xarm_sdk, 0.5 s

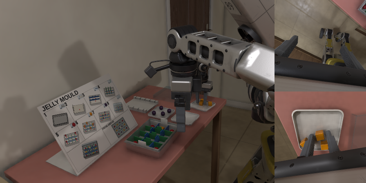R 282 -429 27, 0 0 -100, 96 -27 0, 31. L 288 282 315, 0 0 -100, 0 -100 0, 110. Base. Camera 211 890 647, 29 -88 -38, -96 -28 -8
right.set_servo_cartesian([281.8, -429.1, 26.9, 179.8, 0.1, 74.4])
right.set_gripper_position(237)
left.set_servo_cartesian([288.5, 281.6, 315.4, 180.0, 0.0, -0.1])
left.set_gripper_position(850)
base.move(0.0, 0.0, 0.0)

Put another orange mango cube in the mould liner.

right.set_servo_cartesian([281.1, -429.4, 26.9, 179.7, 0.1, 74.4])
right.set_gripper_position(129)
left.set_servo_cartesian([288.3, 281.7, 315.3, 180.0, 0.0, -0.1])
base.move(0.2, 0.1, 0.0)
